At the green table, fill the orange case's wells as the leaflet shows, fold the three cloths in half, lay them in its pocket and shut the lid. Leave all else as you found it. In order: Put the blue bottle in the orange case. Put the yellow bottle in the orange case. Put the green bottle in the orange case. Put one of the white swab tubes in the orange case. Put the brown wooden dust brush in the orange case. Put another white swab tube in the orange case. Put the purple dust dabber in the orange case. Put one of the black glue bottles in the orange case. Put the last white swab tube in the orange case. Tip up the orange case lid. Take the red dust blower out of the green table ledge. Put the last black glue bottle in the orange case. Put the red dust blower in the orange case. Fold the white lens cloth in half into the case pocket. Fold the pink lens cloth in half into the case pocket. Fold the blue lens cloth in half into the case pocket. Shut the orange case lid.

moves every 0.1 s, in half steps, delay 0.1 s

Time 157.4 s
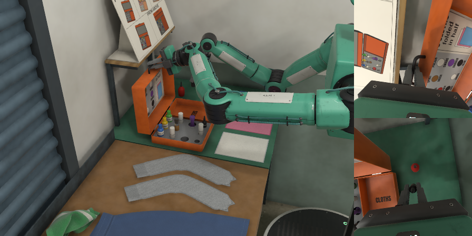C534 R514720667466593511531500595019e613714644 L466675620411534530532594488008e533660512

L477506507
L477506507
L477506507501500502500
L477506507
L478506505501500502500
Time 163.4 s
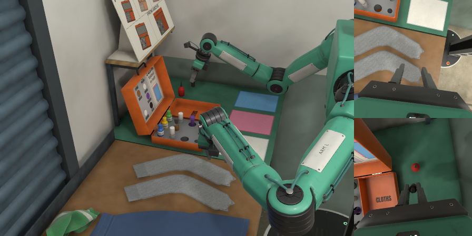C534 R514720666466593511531500595019e615710643 L530709504510594532595500469046e562659401

Re508474494 Le500476503
Re509472492 Le500476503
Re509470492 Le501474504
Re509468492 Le500474506
Re508468491 Le500474506
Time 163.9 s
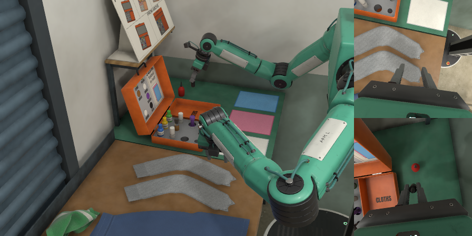C534 R514720666466593511531500595019e618704642 L530709504510594532595500469046e562653401

R503500500e506468492 Le500472506
Re506468492 Le500474506
Re505468493 Le500476506
Re505466493 L503498500e500476506
R503498500e503468495 Le498476507
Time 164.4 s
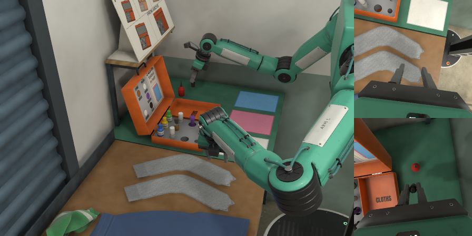C534 R514720666466593511531500595019e620695640 L530709504510594533595500469046e562645402

Re503472495 Le498480507
Re500476494 L503496500e500484506
Re499480496 Le500486506
R503496500e497482497 Le498490504
R503496500e499486498
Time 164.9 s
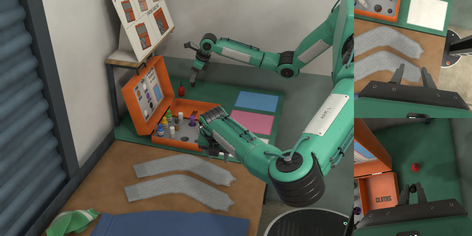C534 R514720666466593511531500595019e622688638 L530709504510594532595500469046e562639403

hold
hold
hold
hold
R503492485
R506486464
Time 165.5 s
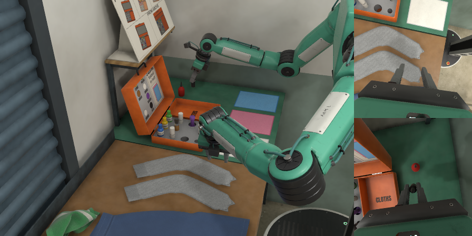C534 R514720666466593511531500595019e622687638 L530709504510594532595500469046e563638403

R508480441
R506476427
R507476421
R508476423
R510478421500502500500
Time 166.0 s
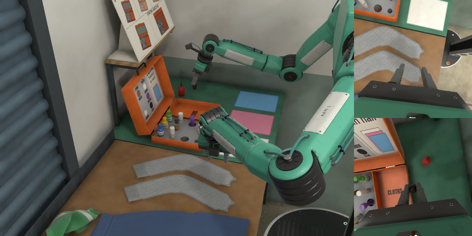C534 R516715650465593511532500595019e624691632 L530709504510594532595500469046e563638403

R510480421
R508484420
R510490419
R510494419
R511494420
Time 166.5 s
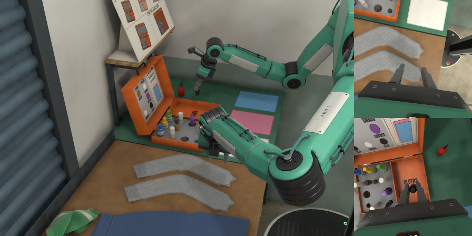C534 R518711628466593512533500595019e624695622 L530709504510594532595500469046e563638403

R511494420
R513494419
R511494420
R510496419
R504496418500498500500
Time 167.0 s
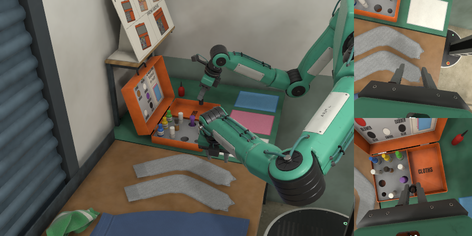C534 R521709606466593512533500595019e624698611 L530709504510594532595500469046e562638403

R498500420
R491502424
R484504422
R483506423
R482514429
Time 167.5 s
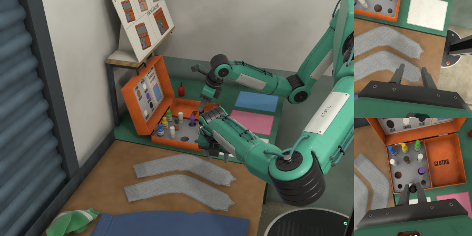C534 R519710581466593512532500595019e620697596 L530709504510594532595500469046e562638404

R484530443
R488546461
R493554477
R497556490
R499544496
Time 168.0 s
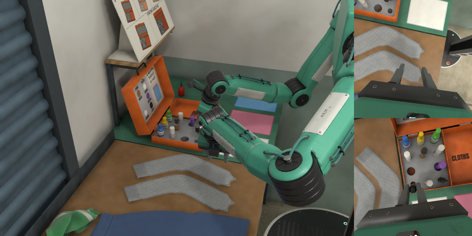C534 R515720569466593512532500595019e619697590 L530709504510594532595500469046e562638404

R502530499
R503514500
hold
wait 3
R503498503
R504498505
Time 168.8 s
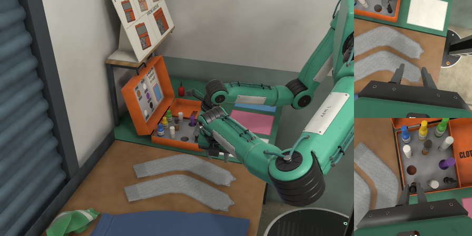C534 R515728568466593512532500595019e621698590 L530709504510594532595500469046e562638404

R504498505
hold
hold
hold
R503500500
R503502500
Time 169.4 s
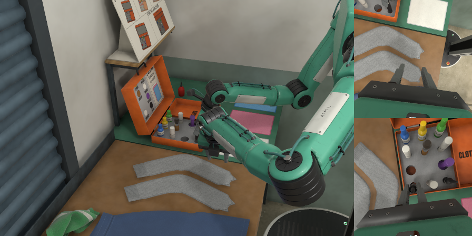C534 R515728569466593512532500595019e621698590 L530709504510594532595500469046e562638404

R502504499
R500504500
R501504502
R503506503
R504508502
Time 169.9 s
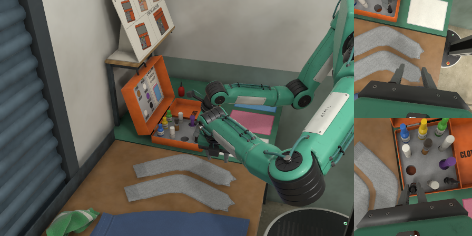C534 R515729569466593512532500595019e621698590 L530709504510594532595500469046e562638404

R503510500
R503510500
R503510500
R503510500
R503508500
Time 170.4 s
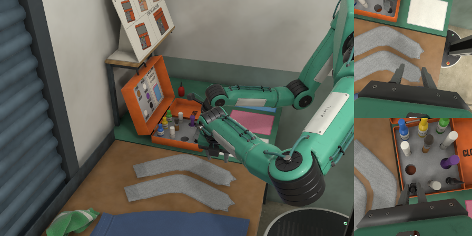C534 R515733569466593512532500595019e622698590 L530709504510594532595500469046e562638404

R504508502
R504508502
R503506500
R501506502
R501506502
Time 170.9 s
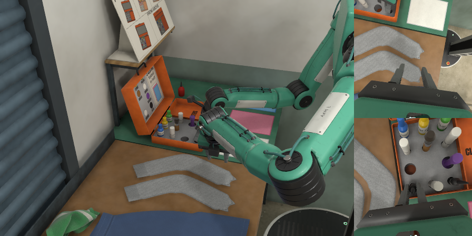C534 R515735569466593512532500595019e622699590 L530709504510594532595500469046e562638404

R503504500
R503504500
R501498502
hold
hold
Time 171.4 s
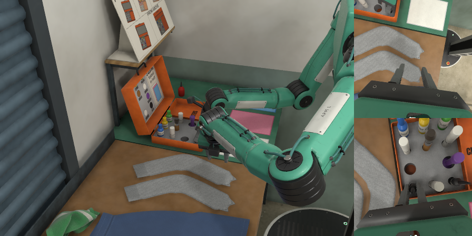C534 R515736569466593512532500595019e622699590 L530709504510594532595500469046e562638404

R503498500
hold
hold
R503498500500500500510
hold
hold
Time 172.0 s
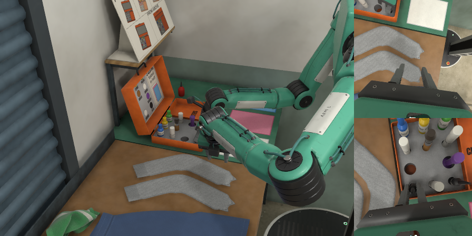C534 R515736569466593512532500595022e622699590 L530709504510594532595500469046e562638404

hold
hold
R501488502
R501476502
R503462503
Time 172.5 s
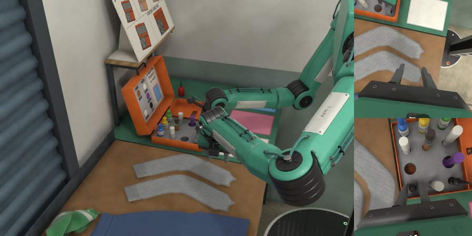C534 R515735569466593512532500595029e622699590 L530709504510594532595500469046e562638404

R504450502
R505446503
R507450505
R507462505
R507474505
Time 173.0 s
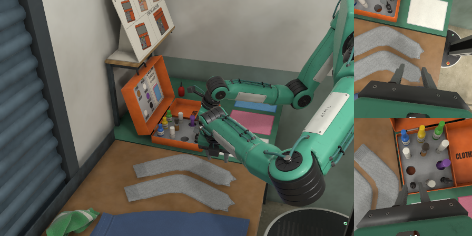C534 R516723569466593512532500595029e621698590 L530709504510594532595500469046e562638404

R505484503
hold
hold
R502498514500500500503
R503496529
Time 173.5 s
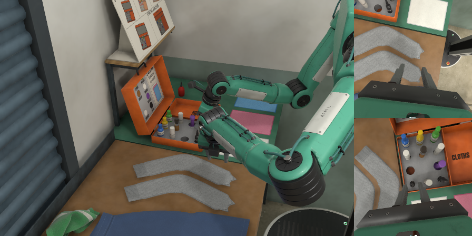C534 R516719570466593512532500595029e620697590 L530709504510594532595500469046e562638404

R503496544
R502496556
R501494570
R501492582501500502500
R502492587501500502503
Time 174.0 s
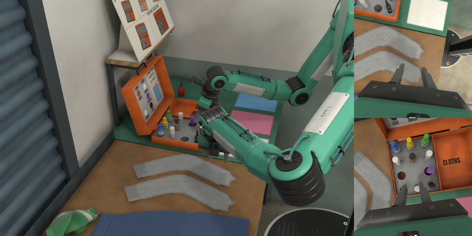C534 R516719583466593512532500595032e621698597 L530709504510594532595500469046e562638404

R504494588500500500504
R504494588
R502494587500502503500
R501494588
R501494588500500500504
